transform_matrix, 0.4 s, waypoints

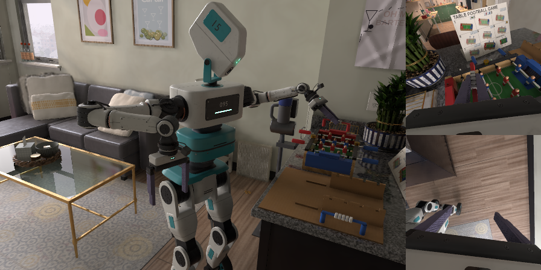R 287 -389 78, 0 0 -100, 0 -100 0, 128. L 359 651 179, 81 13 -58, 16 -99 0, 15. Base. Camera 1098 -936 655, -71 62 -34, 65 76 2
right matrix: 1.000 0.000 0.000 0.287 0.000 -1.000 0.000 -0.389 0.000 0.000 -1.000 0.078; gripper: 0.128
left matrix: 0.568 0.160 0.807 0.359 0.095 -0.987 0.129 0.651 0.817 0.004 -0.576 0.179; gripper: 0.015
base: 0.000 0.000 0.000

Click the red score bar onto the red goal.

left matrix: 0.542 0.354 0.762 0.333 0.202 -0.935 0.291 0.743 0.816 -0.004 -0.578 0.174; gripper: 0.000
